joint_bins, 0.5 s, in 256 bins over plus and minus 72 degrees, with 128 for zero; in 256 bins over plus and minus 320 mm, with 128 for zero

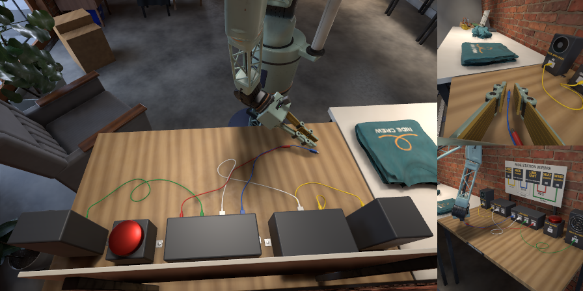R joints -23 60 142 -75 -67 -24, 352 464 65, -27 85 -46, 95 31 0, 21. Torso joints 154. Camera 982 574 770, -40 -42 -82, -71 70 -1

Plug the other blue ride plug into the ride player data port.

126 134 124 130 127 125 30 128
